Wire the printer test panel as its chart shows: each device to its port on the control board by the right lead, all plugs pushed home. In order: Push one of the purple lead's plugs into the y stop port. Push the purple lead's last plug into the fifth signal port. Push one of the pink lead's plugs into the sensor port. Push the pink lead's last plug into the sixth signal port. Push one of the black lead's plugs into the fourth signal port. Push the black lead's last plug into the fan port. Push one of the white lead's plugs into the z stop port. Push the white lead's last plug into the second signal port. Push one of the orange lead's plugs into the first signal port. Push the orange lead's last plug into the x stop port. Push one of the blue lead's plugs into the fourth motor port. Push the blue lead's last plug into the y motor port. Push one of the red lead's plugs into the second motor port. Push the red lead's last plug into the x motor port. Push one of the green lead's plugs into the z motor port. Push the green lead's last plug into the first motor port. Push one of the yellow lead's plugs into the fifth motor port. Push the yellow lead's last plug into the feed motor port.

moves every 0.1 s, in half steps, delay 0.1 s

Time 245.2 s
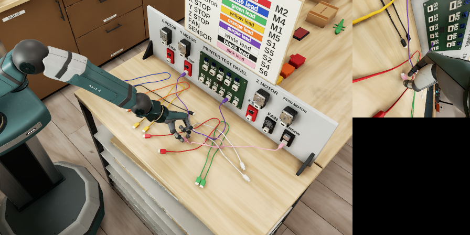C551 R505745423535583456578500562005t516533624i516561624m506544570e395647423

R487494488t500503500i500499500m500500503
R495498495t500498501i500503501m500500504
Rt500504499i500496499m500500501
Rt500501500i500501500m500500502
Rt500505499i500497499m500500499
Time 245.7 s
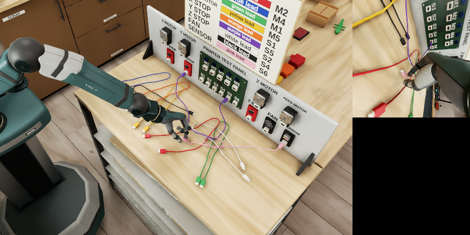C551 R503744421534583456579500562004t516534624i516561625m506543573e393645422

Rt501507498i501494498m500500497
Rt501508498i501493498
R500504500495496497500t499495501i499503501m500500502
R500508498492492493500i499505502m500500502
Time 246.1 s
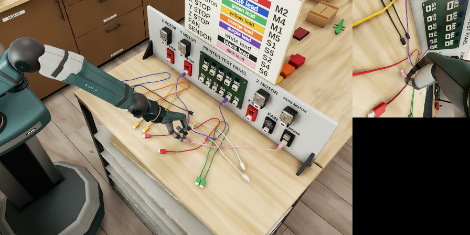C551 R503744421534583456579500562000t516540622i517555623m506543571e393645422

R498510498i499506502m500500502
R500508500498498498500m500500501
hold
R500506502500500500500
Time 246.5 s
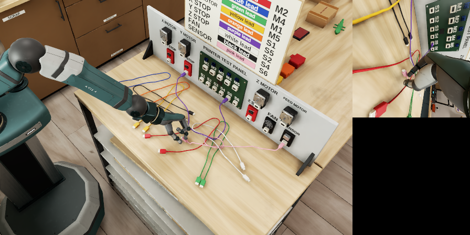C551 R503745421538580454577500564003t515533624i516560625m506543573e394645422

R502506502i499502501
R503504503i499503501
R505504505i499504502
R506504507500498500500
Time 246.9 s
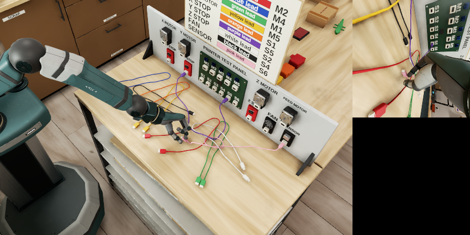C551 R503745421539580454577500564003t515533624i516558625m506543574e394646422

R506506507i499504501
R505504505
R505500503
Ri500499500
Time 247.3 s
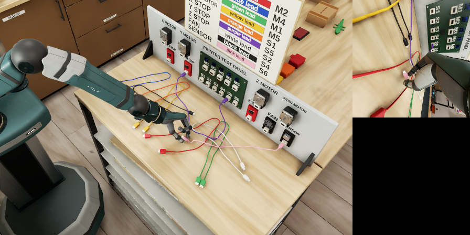C551 R504746423539580454576500565006t515533624i515563626m506543574e395647423

R500500500
Ri500498499
hold
R500498500
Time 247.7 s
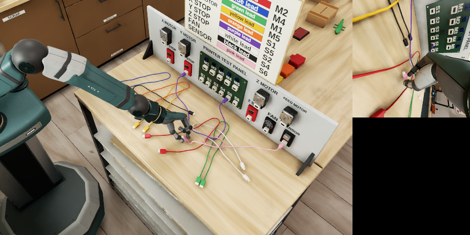C551 R504746423539580454576500565005t515533624i515561626m506543574e395647423

R500490500
R498484498
R492490493
R488500490500502500500
